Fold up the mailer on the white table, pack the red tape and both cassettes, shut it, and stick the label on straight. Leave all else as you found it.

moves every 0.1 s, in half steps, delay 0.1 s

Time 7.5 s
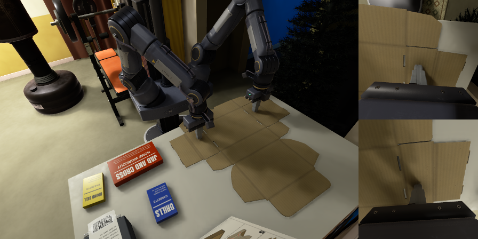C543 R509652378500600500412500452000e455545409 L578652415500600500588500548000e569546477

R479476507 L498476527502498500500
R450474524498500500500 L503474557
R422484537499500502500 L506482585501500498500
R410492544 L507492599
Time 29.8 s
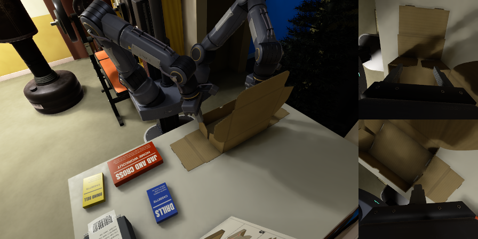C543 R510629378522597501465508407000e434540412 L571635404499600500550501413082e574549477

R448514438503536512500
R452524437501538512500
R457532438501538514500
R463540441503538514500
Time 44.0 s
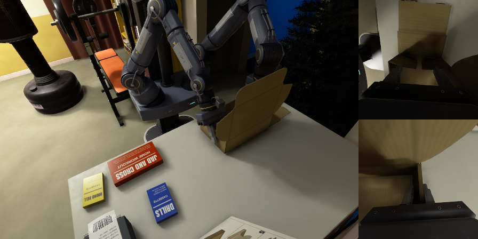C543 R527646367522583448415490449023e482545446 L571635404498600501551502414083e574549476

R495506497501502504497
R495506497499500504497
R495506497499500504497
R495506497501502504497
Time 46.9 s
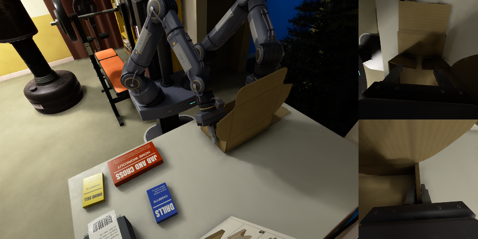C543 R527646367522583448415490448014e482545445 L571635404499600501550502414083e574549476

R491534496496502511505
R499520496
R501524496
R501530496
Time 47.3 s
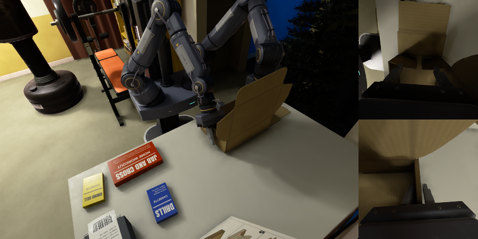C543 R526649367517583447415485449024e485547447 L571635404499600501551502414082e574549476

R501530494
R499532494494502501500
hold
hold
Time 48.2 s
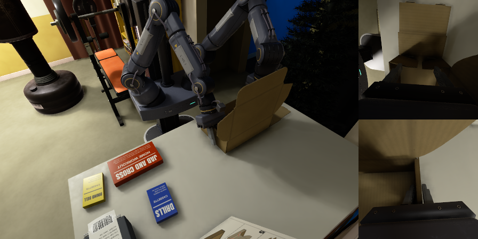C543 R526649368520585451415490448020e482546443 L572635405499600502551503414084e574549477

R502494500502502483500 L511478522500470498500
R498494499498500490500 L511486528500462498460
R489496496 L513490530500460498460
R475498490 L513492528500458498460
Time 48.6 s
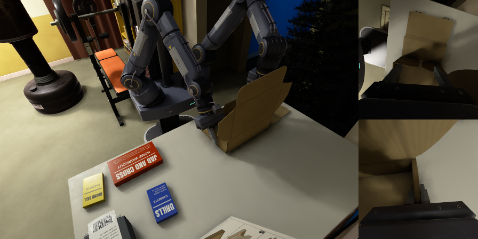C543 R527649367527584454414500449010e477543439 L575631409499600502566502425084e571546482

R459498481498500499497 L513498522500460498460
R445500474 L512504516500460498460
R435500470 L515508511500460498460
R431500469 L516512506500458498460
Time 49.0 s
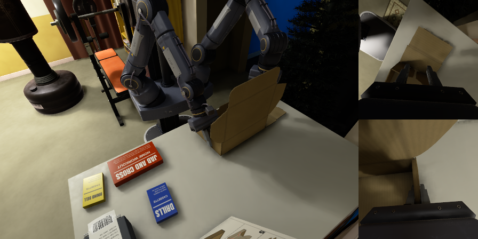C543 R520648364528584453414500449010e472541435 L578630414500600501585501448044e569544486

R440500473 L518516500500458498468
R449500477498500500500 L518520496500458498500
R468504485 L519522493500460498500
R482508494 L519524493500462498500
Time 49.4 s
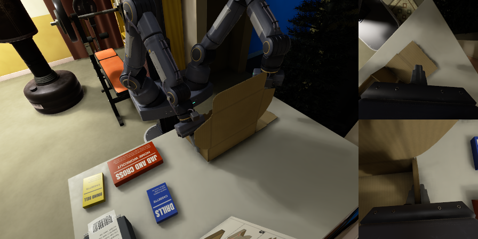C543 R508648358528584453414500449009e463539428 L582633414500600501597500475000e569544485

R492510500 L521524493500460498500
R496512499 L521524493500460498500
L519522493500460498500
L519522493500460498500
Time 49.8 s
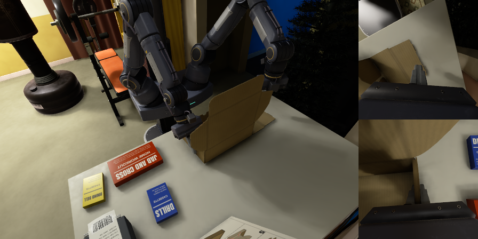C543 R506649358528585454414500449009e462539427 L586638412501600501600499503000e571546481

R500508500 L519522493500458498500
L521524493500458498500
L519522493500460498500
L517522494500464498500
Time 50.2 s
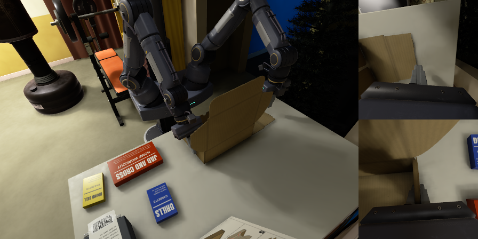C543 R506649358527585455414500449009e462539426 L591644411502600501593498536000e572548476

L513528495500472498500
L506530499500484500500
L502522501
hold
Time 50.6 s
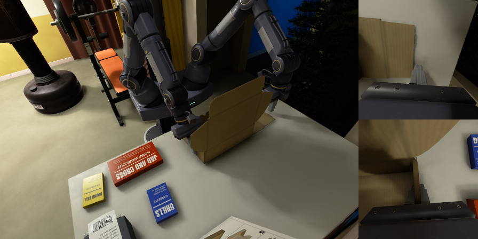C543 R506649358527585455414500449009e462539426 L594649410502600502586497551000e573550473

L498500500
hold
L498500499
L501506496
L504512491
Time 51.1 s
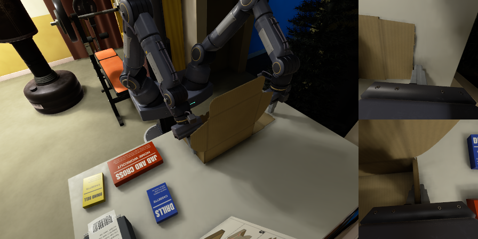C543 R506649358527585455414500449009e462539426 L594650410502600502586497551000e574550473

L497512488
L487508489
L484502494
L486498495498500500500
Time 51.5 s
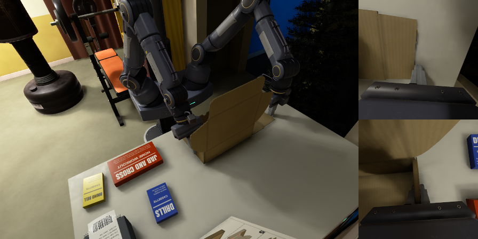C543 R505649358527585455414500449009e462539426 L594652408502600502586497551000e574552470

L489488496493500504500e506498515
L490478494487500507500
L489474496477500514500
L488478495467500518500
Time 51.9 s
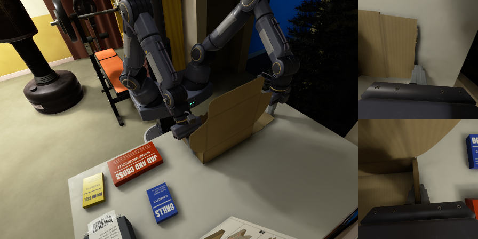C543 R505649357526585455414499449009e462539426 L593650407500600497586502552000e575551473

L488480495461498519500
L486482493461496519500
L484484494463494519500
L484486494463494519500
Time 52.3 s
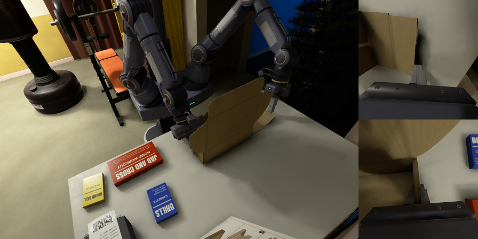C543 R505649357526585455414499449009e462539426 L592647407488595472583525550000e577549484

L482488492462494521500
L480488492462492521500
L480490492464490521500
L477492491464490521500
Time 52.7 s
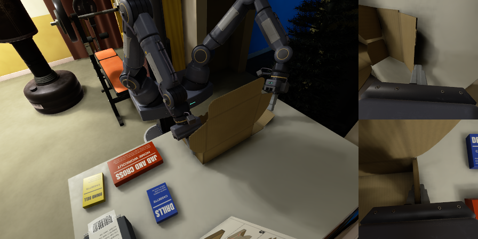C543 R505649357526585455414499449009e461539426 L590644406478583449575548545000e579550495

L479492491466488522500
L479488491468486522500
L479482491473488517500
L479476491480492511540
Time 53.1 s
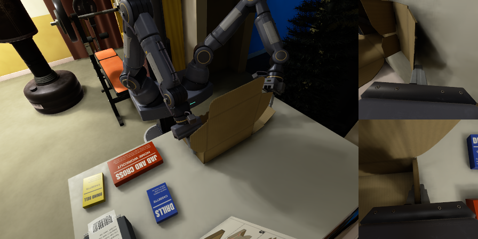C543 R505649358527585455414499448009e462539426 L586642404473564428562569538000e586557506

L477474489487496507540
L477476489495496503540
L474480488498498500540
L465482484498500499540
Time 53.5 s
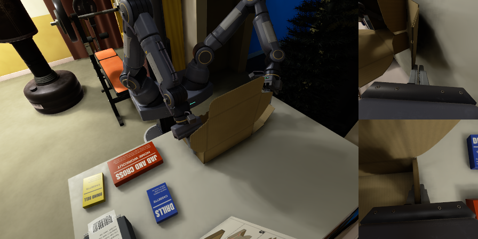C543 R505649357527585455414499448009e461539426 L584638402473559424558573536011e586558509

L450486473498502500540
L438486463500502500523
L431486461
L431488461501500498500
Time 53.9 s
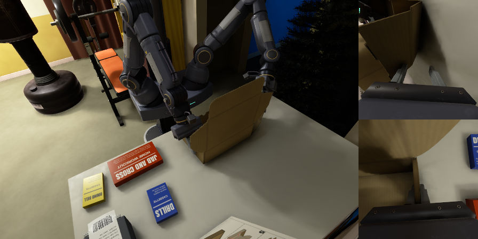C543 R505649358527585455414499448009e461539426 L574635396472558424558573535057e584556506

L434492464501500496500
L438492463503500493500
L443496468506500490500
L448500473509502486500
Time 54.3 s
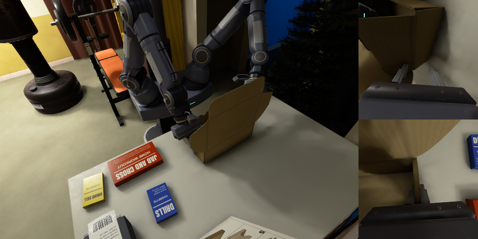C543 R505649357527585455414500448009e461539426 L561633389475560424560571536055e582553498

L456506480512502481500
L472510488513502478500
L488510495515502476500
L493512497516502474500e426464458
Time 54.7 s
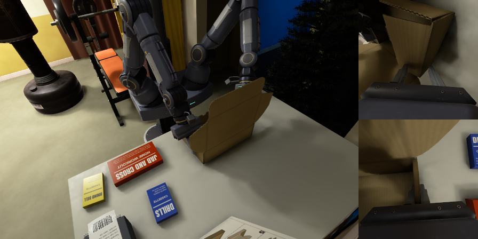C543 R505649357527585455414500449009e461539426 L555635385485570431571557542056e567543485

L493512497516500474500e424470456
L493516497516500474500e421474455
L496518499518500471500e412478451
L498522499519500469500e403482447
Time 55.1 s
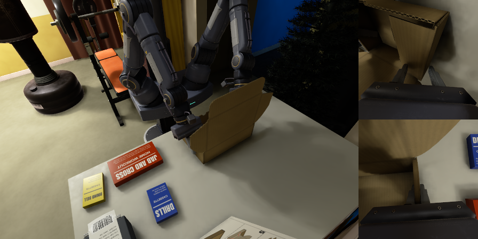C543 R505649358527585455414500448009e462539426 L553638385498579439580538547056e551537477

L500520500521498466500e395488447
L500516500517498469500e403494453
L500512502513500476500e426500466
L505512505510500483500e445504474
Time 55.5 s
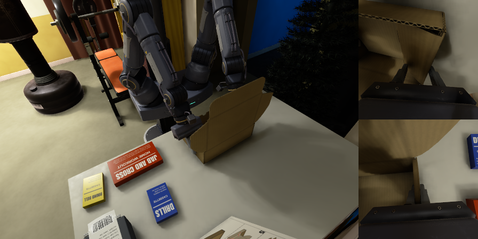C543 R505649358527585455414500449009e462539426 L553641384514584447585518550056e536535470

L510518508510500481500e439508469
L514522509512500474500e425514462
L517526510513500470500e412522457
L515524511512498472468e419524460
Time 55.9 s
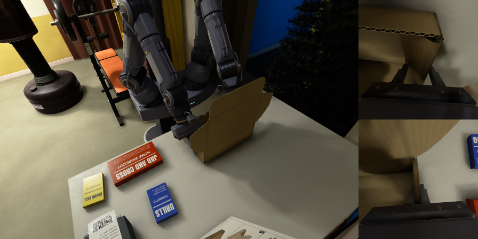C543 R505649358527585455414500449009e462539426 L555644386526584453586501551056e524537464

L511516510508498482500e444518472
L508508506506500490500
hold
hold
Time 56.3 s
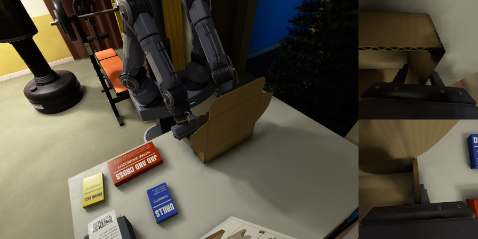C543 R505649358527585455414500448009e462539426 L557647387536583457586489550046e512540459

hold
hold
hold
hold
hold
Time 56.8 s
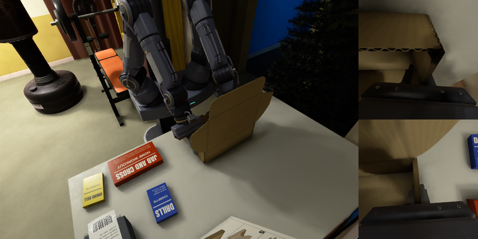C543 R505649358527585455414500448009e462539426 L557647387535583457586490550026e512540459

hold
L502502501
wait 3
L501500504500498498495
L501498504
L501498506
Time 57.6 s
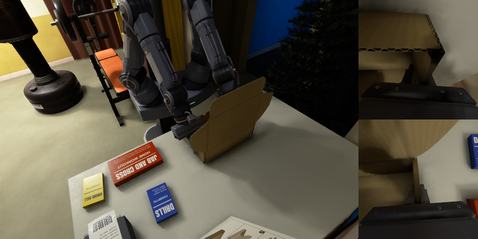C543 R505649358527585455414500448009e462539426 L557647387535583457586490550025e513540459

L503496505
hold
L501496506
hold
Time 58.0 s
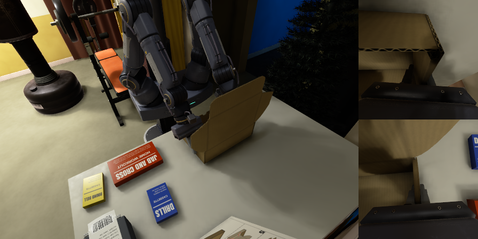C543 R506649358528585455415500448009e461539426 L557647387536583457586490551025e512540459

hold
L500498502501498498495
hold
L500498502501500498495
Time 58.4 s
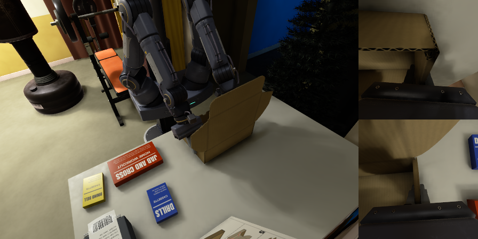C543 R506649358528585455415500448009e461539426 L558646388536583457585490551019e512540459

hold
L498500500500500498495
hold
hold
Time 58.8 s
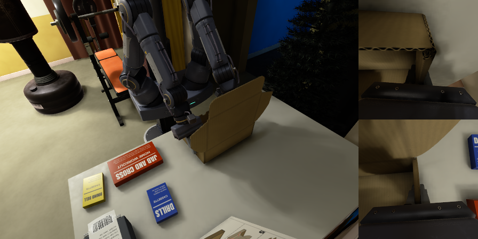C543 R505649358528585455415500448009e461539426 L558646388536583458585489551014e512540459

hold
L500508502
L503516503
L505522505503500493500
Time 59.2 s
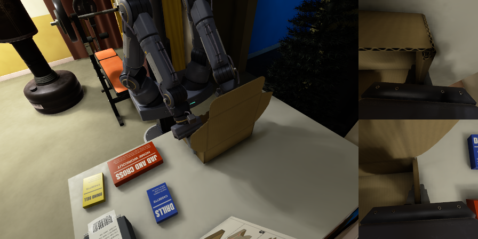C543 R505649358527585455415500448009e461539426 L558647388535583457586490551014e513540459

L508528506505498488510
L508528506508498490505
L506530507508498492500
L506534507507498494500
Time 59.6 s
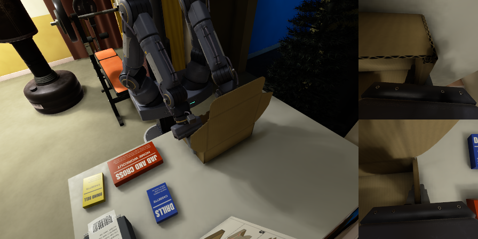C543 R505649358527585455415500448009e462539425 L558647388538582457585487550015e510541458

L507536504
L506530501
L506530501
L506530501
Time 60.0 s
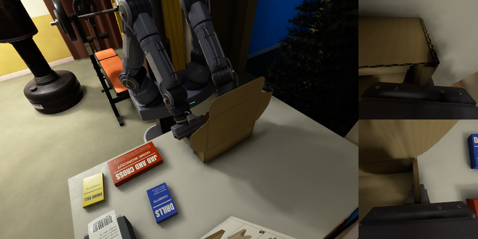C543 R505649358527585455415500448009e462539425 L558649389538584461585485550020e511541456

hold
hold
R501500494493502497523 L508518498492498500512
R498496492492502500500 L508506498487498505500
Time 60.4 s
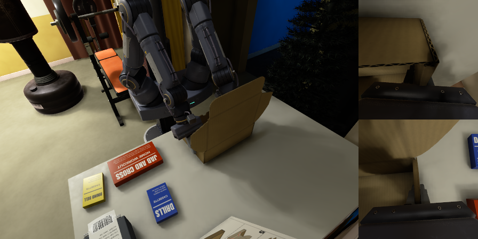C543 R505649358527585455415500448009e462539426 L558649389537585462586485550020e512541456

R497490488 L508496498483498508500
R494488493492500502500 L507484503485498508500
R496474499 L501470504489500507500
R496458509 L496454509
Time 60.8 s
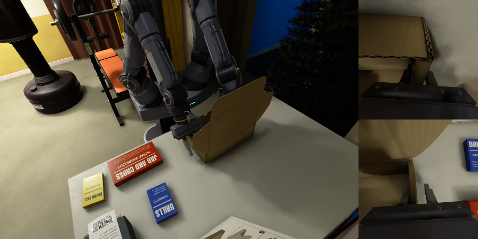C543 R504646356526584452414497448032e462538429 L559647389531584456586496552032e519538462

R492432516 L490430517
R487414522500498500500 L485410522498498500500
R476420520501490504500 L487410524500492508500
R465444510502482510500 L495424524502488518500
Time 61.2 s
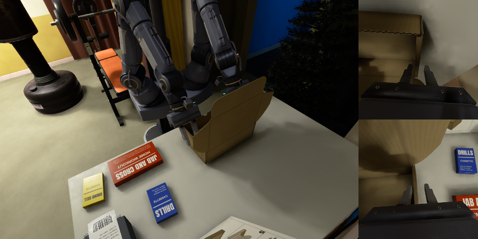C543 R502633359527584452415497447032e454534436 L557632392530584455585497552032e520533473

R459470500503472514500 L503442520506482527500
R455488494503466514540 L507454519507480531500
R451496491505464513540 L506462517508478533500
R451498493506464515540 L507464519505478532500
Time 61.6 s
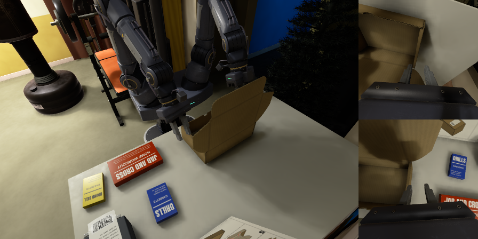C543 R494628359528587460428491431032e439532434 L557621396519591462577510563032e529531485

R451498493504464516540 L505464519506478534500
R453500493504462516540 L507462519506478534512
R451500491506462515540 L506462517508478533500
R451498491506464515538 L506462515507480531500
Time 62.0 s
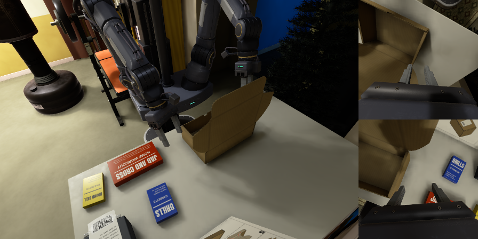C543 R483627357527592472453487413073e428533429 L559613400500595469560525576032e537531489

R451498493504464516500 L504462516508480533500
R451498493504464516500 L504462518506478534500
R451498493506464515500 L506462517506478534500
R449498492506464515500 L506460517507478531500
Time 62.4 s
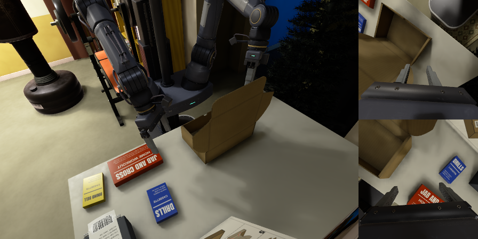C543 R474627356524595480474487404110e426534428 L560606403485595472544532584044e540532490

R449500492504464516500 L506460515507478531500
R449500492504464516500 L505462513507478531500
R449502492504462516500 L506464509506478534500
R451504491506464515500 L505468503506480534500
